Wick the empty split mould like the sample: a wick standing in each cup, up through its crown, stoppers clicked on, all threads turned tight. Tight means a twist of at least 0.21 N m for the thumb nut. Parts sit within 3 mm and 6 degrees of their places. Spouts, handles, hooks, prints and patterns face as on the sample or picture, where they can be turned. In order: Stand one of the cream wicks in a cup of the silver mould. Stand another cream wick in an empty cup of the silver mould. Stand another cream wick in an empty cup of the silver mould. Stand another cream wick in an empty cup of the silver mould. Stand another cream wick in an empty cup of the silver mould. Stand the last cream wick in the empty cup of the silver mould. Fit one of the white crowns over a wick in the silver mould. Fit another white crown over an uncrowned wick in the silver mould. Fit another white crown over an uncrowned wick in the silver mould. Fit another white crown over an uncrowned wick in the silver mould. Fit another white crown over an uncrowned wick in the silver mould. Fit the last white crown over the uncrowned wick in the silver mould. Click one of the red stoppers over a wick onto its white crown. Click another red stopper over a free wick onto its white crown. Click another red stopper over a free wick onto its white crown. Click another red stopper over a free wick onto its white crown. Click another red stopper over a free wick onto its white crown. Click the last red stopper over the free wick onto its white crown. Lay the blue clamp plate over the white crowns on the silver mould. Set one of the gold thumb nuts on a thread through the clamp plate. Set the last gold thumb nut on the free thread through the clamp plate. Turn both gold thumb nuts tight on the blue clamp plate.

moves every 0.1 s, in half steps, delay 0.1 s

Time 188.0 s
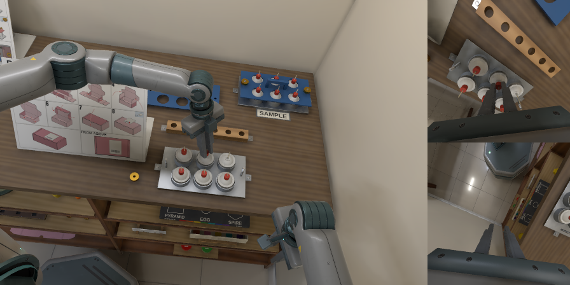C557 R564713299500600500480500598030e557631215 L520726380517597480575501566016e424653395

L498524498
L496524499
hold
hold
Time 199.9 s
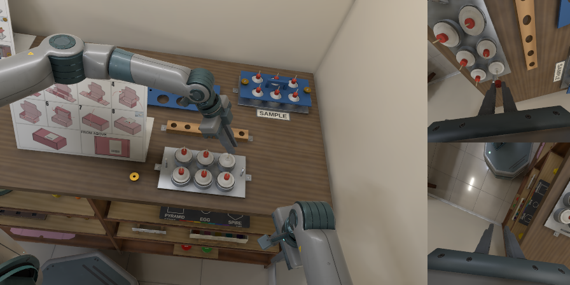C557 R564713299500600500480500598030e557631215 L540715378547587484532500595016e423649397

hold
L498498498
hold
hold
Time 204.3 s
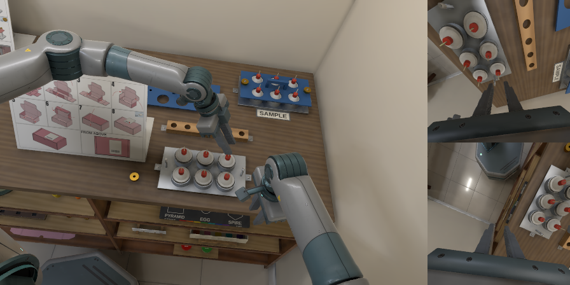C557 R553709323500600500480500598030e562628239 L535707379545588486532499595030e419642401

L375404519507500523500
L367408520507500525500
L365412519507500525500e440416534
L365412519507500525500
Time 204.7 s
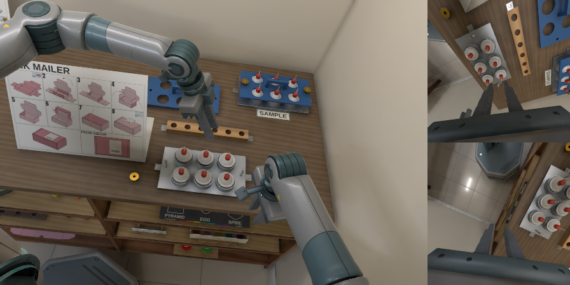C557 R553709323500600500480500598030e562627239 L517692382535593489531499595030e408629408

L363412519507502527500
L361414520507502527500
L362414521507502527500
L362414521507500527500
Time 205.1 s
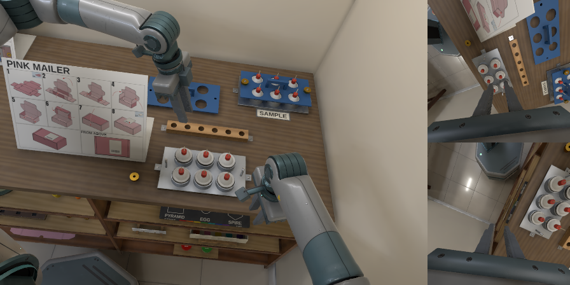C557 R553709323500600500480500598030e562627239 L499680385524597493532499595030e400620412

L362414521507500527500e435430511
L363418519507500525500e433434509
L371436518507500523500e438442506
L387460516506500521500e446464507
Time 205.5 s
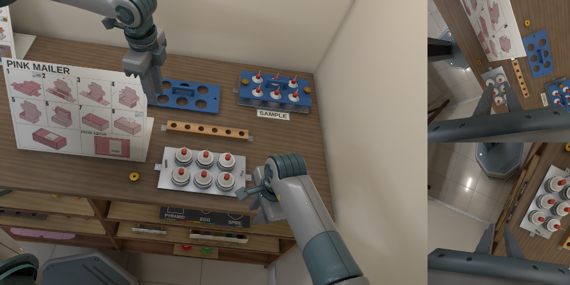C557 R553709323500600500480500598030e562627239 L475666389509600498532499595030e386606415

L417490512504500518500
L447512509
R498498500 L472518504
hold
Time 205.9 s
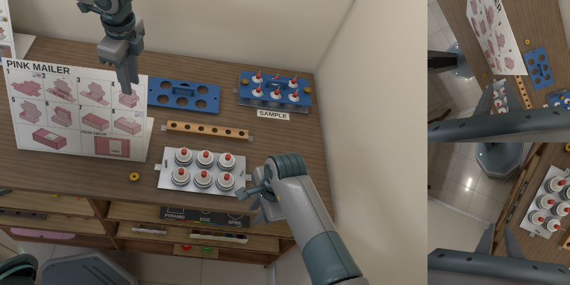C557 R553709323500600500480500598030e562627239 L463664390501600500532500595030e381605416

hold
hold
hold
hold
hold
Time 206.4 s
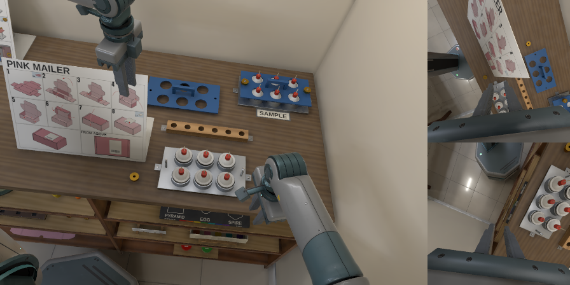C557 R553709323500600500480500598030e562627239 L462665391500600500532500595030e381605416

hold
R496498501
L498500498
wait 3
B500500501
B501495508
B504487520
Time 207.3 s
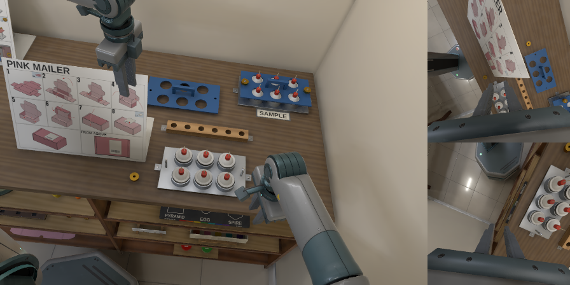C557 R553709324500600500479500598030e563627240 L461665391500600500531500595030e380605415

R498498500 B507478536
B510471549
B512465560
B514460567
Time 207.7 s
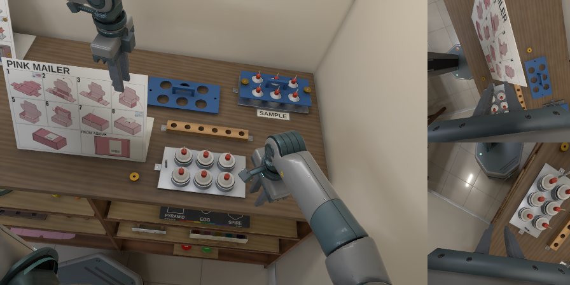C557 R555709342500600500466500594030e577627261 L456665396500600500518500598030e372605409

B514457572
B515457574
B515458572
B514461567
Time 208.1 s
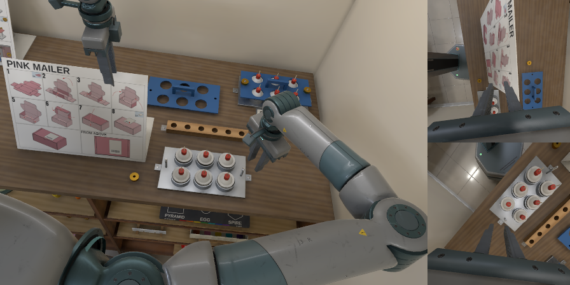C557 R555709370500600500447500585030e593627296 L446665402500600500496500600030e361605397

B511466558
B509473547
B507480534
B504489520
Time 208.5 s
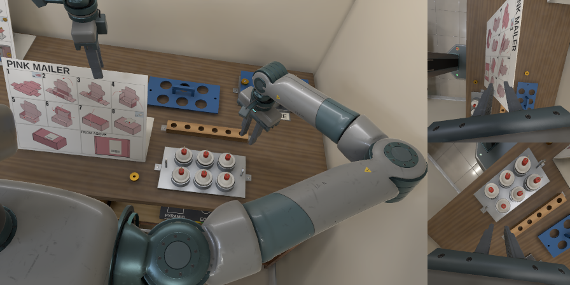C557 R551709388500600500436500577030e599627317 L439665405500600499483501598030e356605389

hold
hold
hold
hold
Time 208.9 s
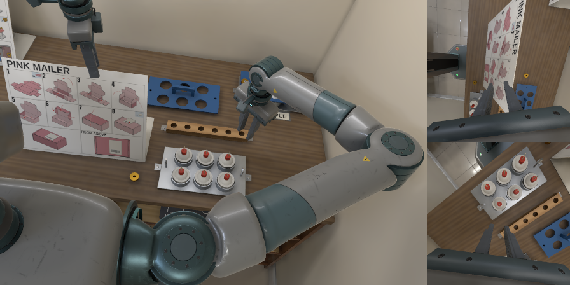C557 R550709391500600500434500575030e600627323 L437665405500600500481500598030e354605386

hold
R498488500
R491474506500502500500
R474460525500510500500
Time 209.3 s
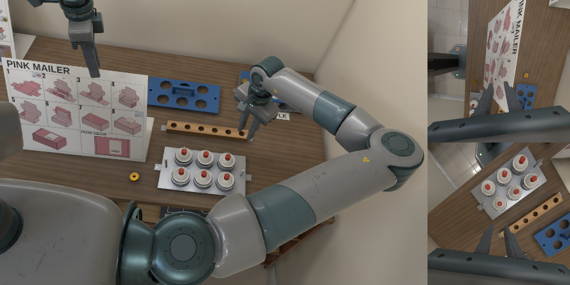C557 R550708391500600500434500575030e599626323 L438665405500600500481500598030e355605387

R456458547500518500526
R435470574500528500500
R423488593500534500500
R414502603500536498500
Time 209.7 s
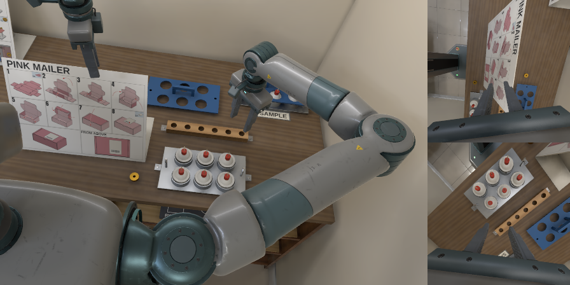C557 R543703399499600500442500582056e596624330 L438665405500600500481500598030e355605386

R411512605500538498500e412496620
R411514605502538500500e410500612
R411516605502540500500e401504609
R411516605502540500500
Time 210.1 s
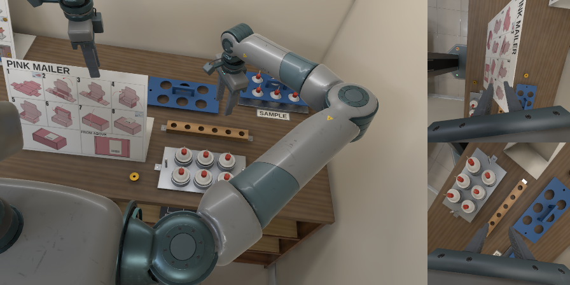C557 R528705418500600499463501593056e580624352 L438665405500600500481500598030e355605387

R411518605502540500500
R409518608502538500500
R411518607502538500500
R411522605504538499500
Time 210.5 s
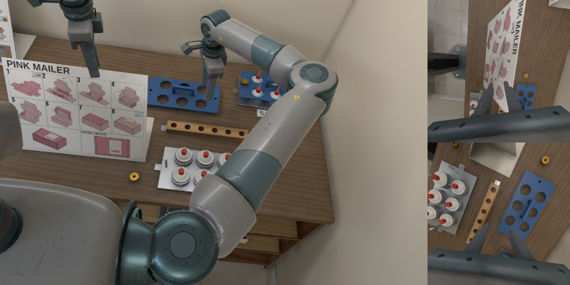C557 R515708436500600499484501599056e563626367 L438665405500600500481500598030e355605386

R414530601504538499500
R422544591504534499500
R436554576502528500500
R457556551502518500500
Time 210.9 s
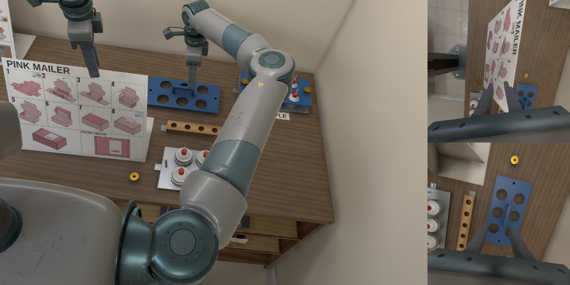C557 R502715451500600499503501600056e543632378 L438665405500600500481500598030e355605386

R477546527
R492530510
hold
hold
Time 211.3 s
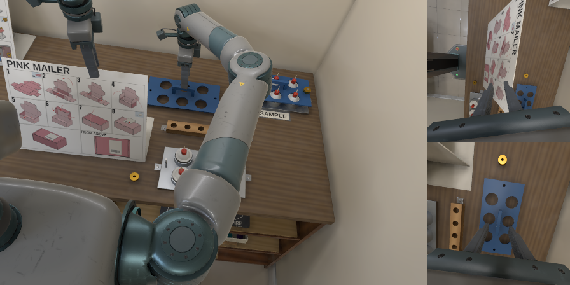C557 R499721454500600499507501600056e537636380 L438665405500600500481500598030e355605386

hold
hold
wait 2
R499510496
R497524496500502500500
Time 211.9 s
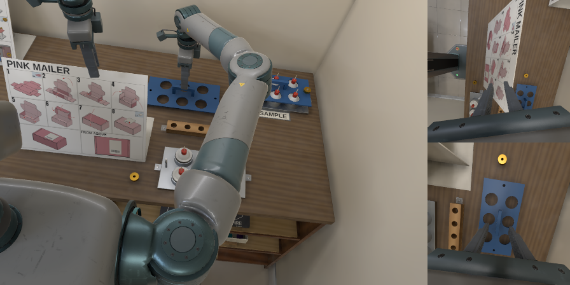C557 R499721454500600500507500600056e538636380 L438665405500600500481501598030e355605386

R495542495
R495550497
R495548497
R497538496
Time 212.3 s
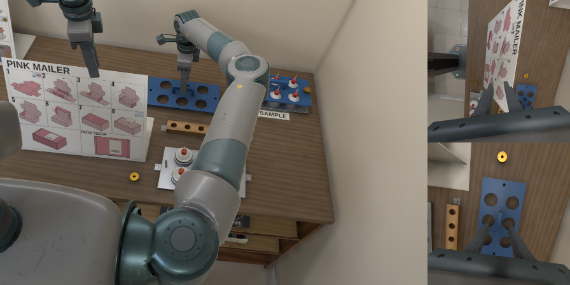C557 R498728454500600499508501600056e536641380 L438665405500600500481500598030e355605386

R499524496
hold
hold
hold
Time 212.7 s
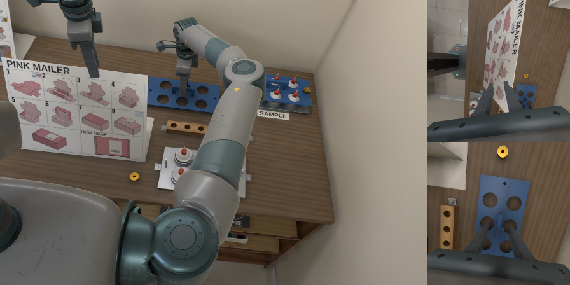C557 R498732454500600499508500600056e535642380 L438665405500600500481500598030e355605386

R500498498502500502460
R500498498502500502460
R500496498500500500460
R499496496500500500500
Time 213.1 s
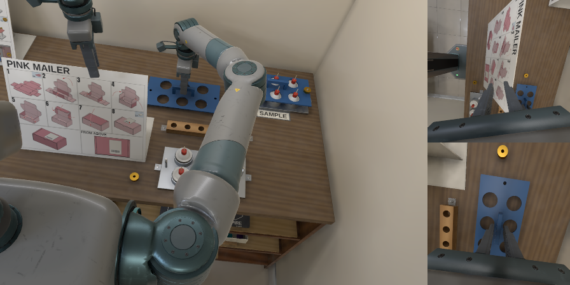C557 R498732454500600500508500600011e536643380 L438665405500600500481500598030e355605386

R499494496
R499484496
R500466498
R503434495
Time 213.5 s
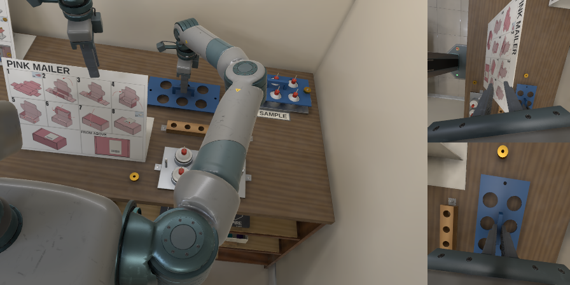C557 R498732454500600500508500600012e536642380 L438665405500600500481501598030e355605386

R509406492e514446497
R525388481
R543386469
R571408449
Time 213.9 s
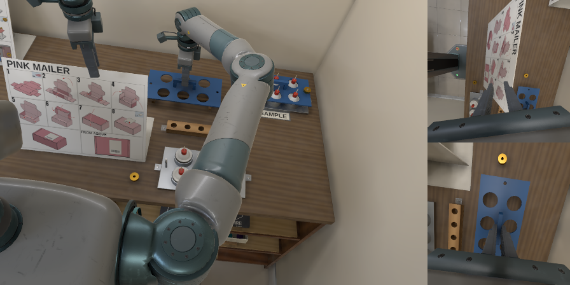C557 R500718453500600500508500600012e542632378 L438665405500600500481501598030e355605386

R591436433
R599460411
R591472394
R576476379
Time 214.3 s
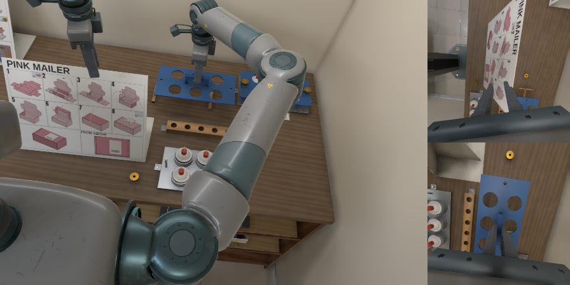C557 R514708443500600501508499600012e561626368 L438665405500600500481501598030e355605386

R557478368e606480416
R539478360e595482416
R522478355e584482418
R509480351e572484422
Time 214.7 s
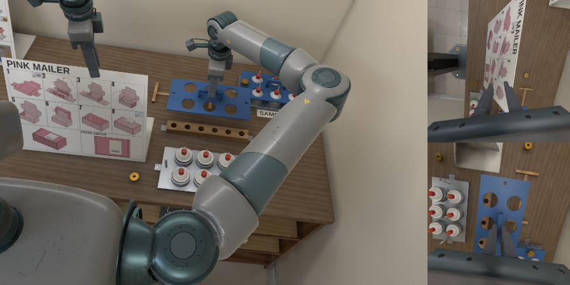C557 R524705423500600501508499600012e578622354 L438665405500600500481501598030e355605386

R499480351
R489480351
R482480351
R478484349
